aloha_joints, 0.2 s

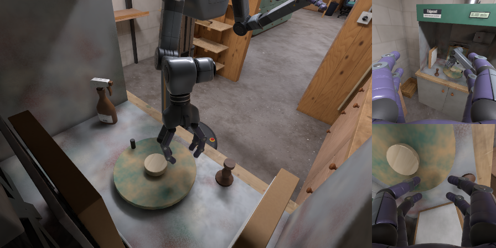R joints 0 11 33 109 11 -98 -91, 472 -612 129, 25 -13 -96, 47 88 0, 61, tips 22 -39 176, 22 41 176, -22 40 176, -22 -40 176. L joints -1 28 5 131 -82 63 -132, 487 40 525, 34 -94 -7, -94 -34 5, 151, tips 22 88 176, 22 -88 176, -22 -88 176, -22 88 176. Torso joints 853. Camera 729 -941 641, -45 58 -68, 75 66 7
[-0.021, 0.491, 0.082, 2.285, -1.439, 1.097, -2.310, 1.00, 0.022, 0.088, 0.176, 0.022, -0.088, 0.176, -0.022, -0.088, 0.176, -0.022, 0.088, 0.176, -0.008, 0.193, 0.578, 1.910, 0.187, -1.715, -1.590, 0.40, 0.022, -0.039, 0.176, 0.022, 0.041, 0.176, -0.022, 0.040, 0.176, -0.022, -0.040, 0.176, 0.853]

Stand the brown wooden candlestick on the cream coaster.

[-0.022, 0.491, 0.082, 2.284, -1.438, 1.097, -2.312, 1.00, 0.022, 0.088, 0.176, 0.022, -0.088, 0.176, -0.022, -0.088, 0.176, -0.022, 0.088, 0.176, 0.053, 0.183, 0.491, 1.891, 0.142, -1.727, -1.524, 0.37, 0.022, -0.036, 0.176, 0.022, 0.036, 0.175, -0.022, 0.036, 0.176, -0.022, -0.037, 0.176, 0.853]
